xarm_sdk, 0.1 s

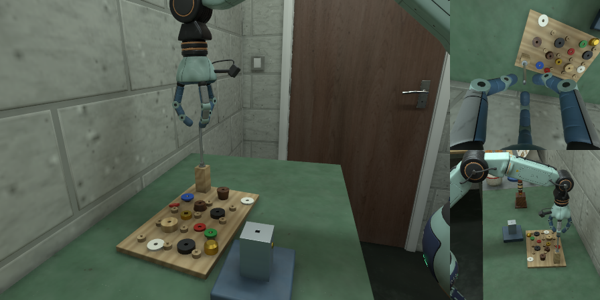R 563 142 1060, -1 0 -100, 0 100 0, 30, tips 0 -23 146, 20 12 145, -20 12 145. Base. Camera 133 633 1190, 56 -77 -30, -82 -58 -2
arm.set_servo_cartesian([563.4, 142.1, 1059.8, -179.8, -0.6, 179.9])
arm.set_gripper_position(181)
arm.move_thumb(0.0, -23.3, 145.5)
arm.move_index(19.6, 11.6, 145.4)
arm.move_middle(-20.2, 11.6, 145.2)
base.move(0.0, 0.0, 0.0)

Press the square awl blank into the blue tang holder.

arm.set_servo_cartesian([563.5, 142.1, 1022.8, -179.9, -0.5, 179.9])
arm.set_gripper_position(165)
arm.move_thumb(0.0, -24.3, 146.5)
arm.move_index(20.6, 11.6, 146.4)
arm.move_middle(-21.2, 12.6, 146.2)
base.move(-0.2, -0.1, 0.0)
